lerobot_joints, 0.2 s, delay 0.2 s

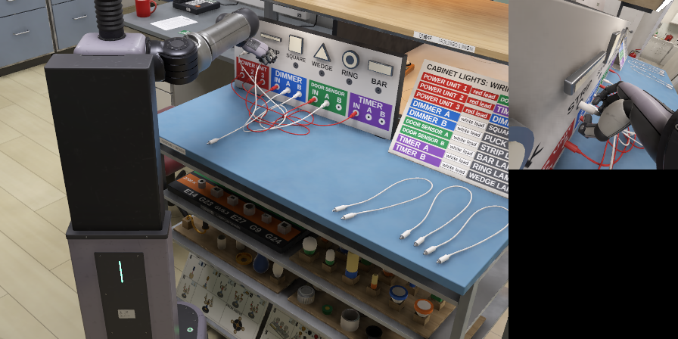R joints 100 42 57 64 65 91 -14, 592 -413 1004, 43 -35 -83, -63 -77 0, 12, tips 14 22 91, 14 57 92, 5 36 62, -9 34 54. Torso joints 836. Base. Camera -1421 -322 1796, 85 -2 -52, -2 -100 1
{"j1.pos": 100.2, "j2.pos": 41.6, "j3.pos": 57.3, "j4.pos": 64.5, "j5.pos": 64.5, "j6.pos": 91.2, "j7.pos": -14.3, "grip.pos": 15, "thumb_x.pos": 14.0, "thumb_y.pos": 22.1, "thumb_z.pos": 90.7, "index_x.pos": 14.2, "index_y.pos": 57.2, "index_z.pos": 91.7, "middle_x.pos": 5.0, "middle_y.pos": 36.5, "middle_z.pos": 61.6, "ring_x.pos": -8.6, "ring_y.pos": 33.8, "ring_z.pos": 54.5, "t1.pos": 836.3, "forward.pos": 0.0, "left.pos": 0.0, "turn_left.pos": 0.0}

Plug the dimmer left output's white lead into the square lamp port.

{"j1.pos": 99.6, "j2.pos": 39.7, "j3.pos": 59.2, "j4.pos": 64.8, "j5.pos": 72.2, "j6.pos": 103.8, "j7.pos": -0.9, "grip.pos": 15, "thumb_x.pos": 13.5, "thumb_y.pos": 22.5, "thumb_z.pos": 90.2, "index_x.pos": 14.4, "index_y.pos": 56.8, "index_z.pos": 91.5, "middle_x.pos": 5.0, "middle_y.pos": 37.0, "middle_z.pos": 62.0, "ring_x.pos": -8.6, "ring_y.pos": 33.9, "ring_z.pos": 54.8, "t1.pos": 836.3, "forward.pos": 0.1, "left.pos": 0.1, "turn_left.pos": 0.0}
